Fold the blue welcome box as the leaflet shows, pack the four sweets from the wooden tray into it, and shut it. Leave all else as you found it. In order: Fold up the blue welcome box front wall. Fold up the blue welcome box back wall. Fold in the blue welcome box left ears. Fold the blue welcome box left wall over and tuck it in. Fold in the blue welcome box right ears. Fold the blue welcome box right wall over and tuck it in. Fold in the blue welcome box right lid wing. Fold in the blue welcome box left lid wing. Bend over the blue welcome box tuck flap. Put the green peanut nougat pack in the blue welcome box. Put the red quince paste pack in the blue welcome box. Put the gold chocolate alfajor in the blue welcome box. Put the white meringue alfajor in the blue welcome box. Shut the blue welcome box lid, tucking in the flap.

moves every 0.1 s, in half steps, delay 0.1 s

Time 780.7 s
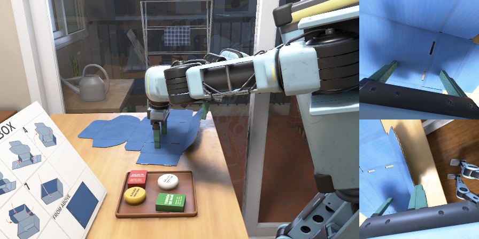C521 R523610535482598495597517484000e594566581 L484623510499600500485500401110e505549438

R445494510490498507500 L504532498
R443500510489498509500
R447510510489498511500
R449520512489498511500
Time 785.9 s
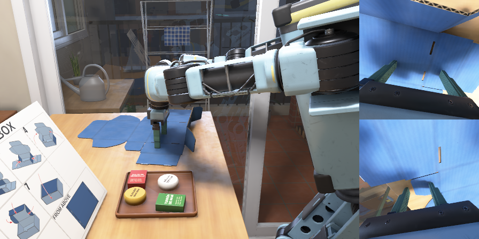C521 R471622574475597497485493401049e559561558 L484623510499600500485500401110e504549438

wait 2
R493506490
R490502481
R490500477498498500500
R493500488
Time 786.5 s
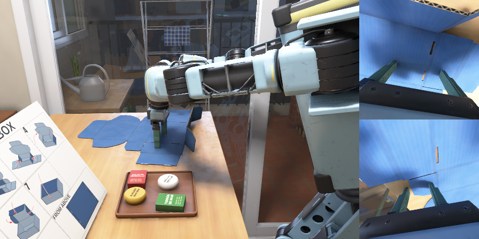C521 R471622571475597497486493401050e559562557 L484623510499600500485500401110e504549438

R495496490
R495490492
R495484490
R495478488
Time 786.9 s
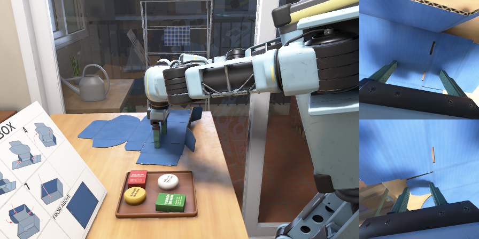C521 R471620571475597497486493401051e559562558 L484623510499600500485500401110e504549438

R493474485
R491476485e498488506
R492486503494500500500e496484504
R492502523492500503500
